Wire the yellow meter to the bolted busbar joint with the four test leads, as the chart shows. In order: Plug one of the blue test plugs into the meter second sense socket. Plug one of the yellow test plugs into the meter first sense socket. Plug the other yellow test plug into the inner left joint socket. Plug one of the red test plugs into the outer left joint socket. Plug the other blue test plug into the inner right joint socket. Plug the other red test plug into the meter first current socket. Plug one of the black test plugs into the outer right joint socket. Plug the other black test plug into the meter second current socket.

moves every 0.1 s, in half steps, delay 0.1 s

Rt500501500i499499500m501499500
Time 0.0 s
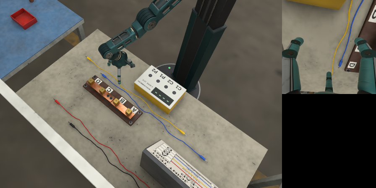C562 R479788443500600500412500452148t500416653i573542653m427542653e516706466

Rt500505500i493496501m507496501
Rt500524506i478488506m522488506
Rt500532507i478488505m522488505
Rt500532504i478487503m522487503
Rt500524501i478487501m522487501
Rt500516499i479488499m521488499
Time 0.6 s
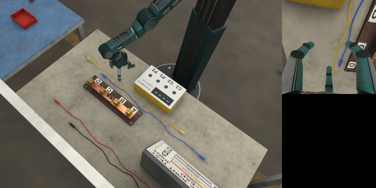C562 R479788443500600500412500452087t500452659i546527658m454527658e516706466

Rt500512497i479488497m521488497
Rt500511496i480488495m520488495
Rt500511495
Rt500507496i492495497m508495497
hold
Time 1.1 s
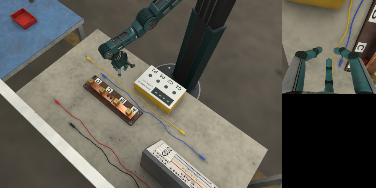C562 R479788443500600500412500452029t500473654i518510654m482510654e516706466

hold
R498498500
R488492495496498502500
R473484490493496509500
R455478484485494515500
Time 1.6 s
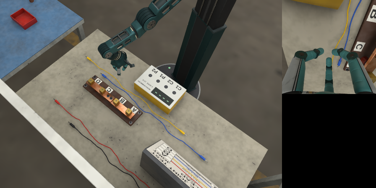C562 R476787441497600497413497451025t500475652i516509653m484509653e515705466

R440474479480490524500
R426470474478488528500
R420468474478488530500
R414466473481488532500
R414464475483486534500
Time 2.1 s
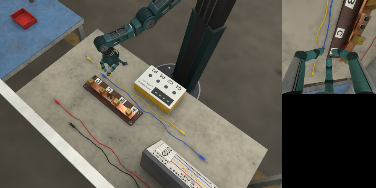C562 R457779435476595478422468446025t500475652i516509653m484509653e514706469

R414458475483484536500
R416456479485484535500
R416450481487486537500
R420450482489486537500
R422448482491484537500
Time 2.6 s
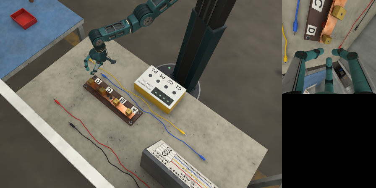C562 R435767429452579462445439443025t500475652i516509653m484509653e511702470

R424444482493484537500
R426442484495484537500
R432442483497484536500
R436440483499484536500
R440442483501484536500
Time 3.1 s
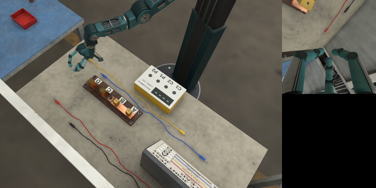C562 R416752424436559451476424439025t500475652i516509653m484509653e507697470

R446444478503484538500
R460454473507484536500
R487484461512486527500
R516516455519490514500
R547550464522500498500
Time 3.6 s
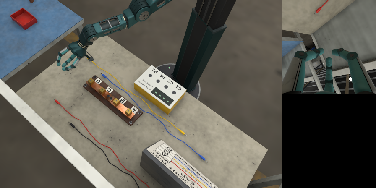C562 R409744416430547446504427432025t500475652i516509653m484509653e507691465

R567570483523510484500
R578578502524518476500
R577564514524520476500
R578554524526520474500
R579542528524518472500
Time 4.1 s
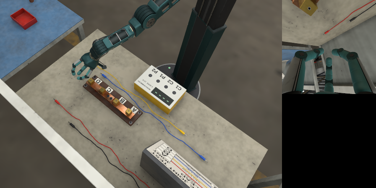C562 R428762417435569467482444419025t500475652i516509653m484509653e514696458

R576524526522514472500
R572510524520510472500
R564494517514506475500
R553486512508502477500
R543480509502498480500
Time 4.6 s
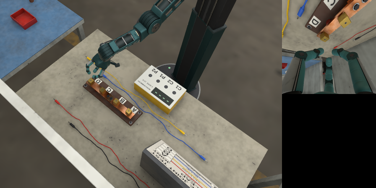C562 R445764422450585483465463414025t500475652i516509653m484509653e520703457

R531478506501496484500
R516486503499496490500
R506494500
hold
hold
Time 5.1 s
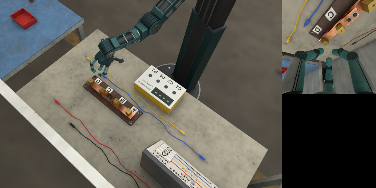C562 R450761423457589482465466413025t500475652i516509653m484509653e520705458

B501500500
B508500500
B522500500
B538500500
B551500500
B558500500
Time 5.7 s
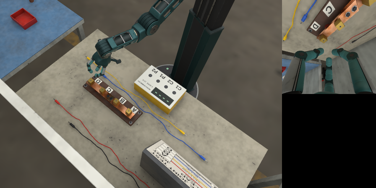C562 R442760418457588482465465413025t500475652i516509653m484509653e508705452

B560500500
B554500500
B545500500
B530500500
B514500500
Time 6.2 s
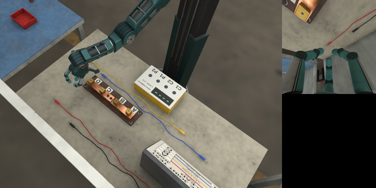C562 R416762404458589483464466413025t500475652i516509653m484509653e486705440

hold
hold
hold
hold
hold
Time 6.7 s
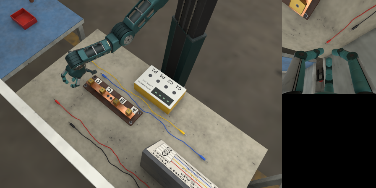C562 R416760404457588482465465413025t500475652i516509653m484509653e486705439

R496500500506494502500
R500494504512486503500
R507492507518480503500
R509492511522476502500
R509494513526474504500
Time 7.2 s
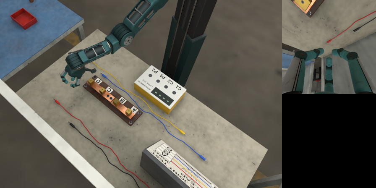C562 R416760405457589486475474407025t500475652i516509653m484509653e487705438

R509496515528474504500
R512498519530474504500
R518498523530474504500
R526502528531476506500
R531504534533478505500
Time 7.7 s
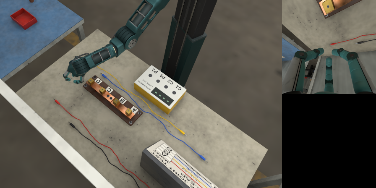C562 R419759410456590499498498400025t500475652i516509653m484509653e493712438

R539510539534478503500
R548514542534478503500
R560522547534480503500
R573526554534480503500
R583530557534480501500
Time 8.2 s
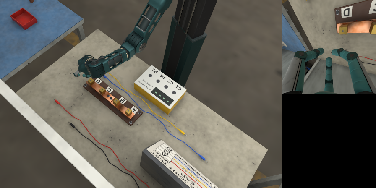C562 R431763422452586517517528406025t500475652i516509653m484509653e508727446

R589534557532480499500
R590540549532480495500
R585546539532478493500
R576552524531478491500
R565556509531478489500
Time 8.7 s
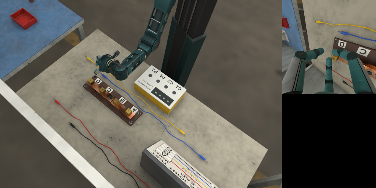C562 R454772435449580531536552423025t500475652i516509653m484509653e526738459

R550558494529478488500
R537560487527478488500
R527558484523482488500
R517552485519486490500
R505542490513490493500
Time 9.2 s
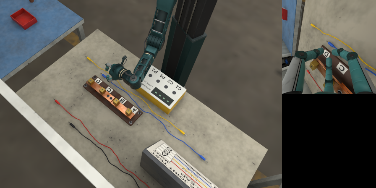C562 R464787433450576541553564445025t500475652i516509653m484509653e529738457

R498534498508494495500
R496520502
R498508502
hold
hold
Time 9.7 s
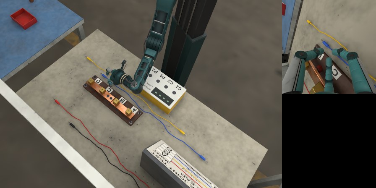C562 R464793433451575543557566450025t500475652i516509653m484509653e529737455

R491508507
R479516516
R474520520
R474520520
R476520520
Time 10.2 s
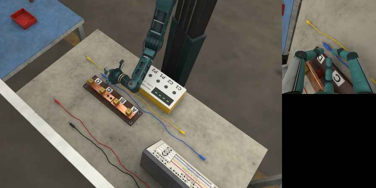C562 R460797436451575543557566450025t500475652i516509653m484509653e526737455

R478520520
R483520513
R491520507
R496516502
R500516502500500498500m498501501
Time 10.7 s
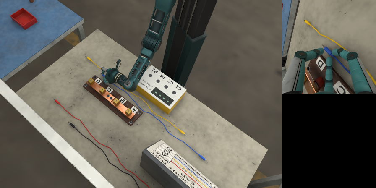C562 R456801439450575543556566450022t500475652i516509653m488507651e524736454

R500514502m494504503
Rm489506504
Ri502501501m485509505
Ri503502502m481511506
Ri491495499m500500502
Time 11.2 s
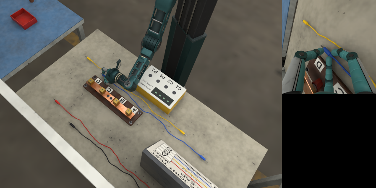C562 R456802440451576543557565450021t500475652i514508652m488507652e524736454

Ri482490489m516491488
Rm516491488
Ri489494491m513493491
Rm509495494
Ri488493492m508496495
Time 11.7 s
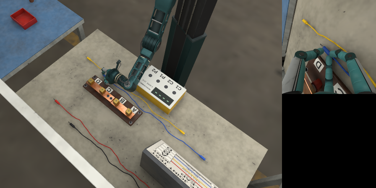C562 R456803440451576543557565450013t500475652i509505649m493504648e524736454

Rm507496495
Rm507496496
hold
hold
R498492498
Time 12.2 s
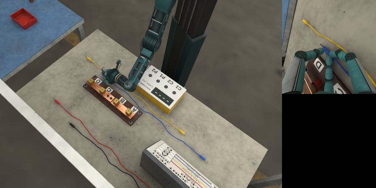C562 R456803440451576543557565450013t500475652i509505649m493504649e524736454

R498482498
R500474500
R500468502m509495494
R500466502m510494493
R500468502m511494493
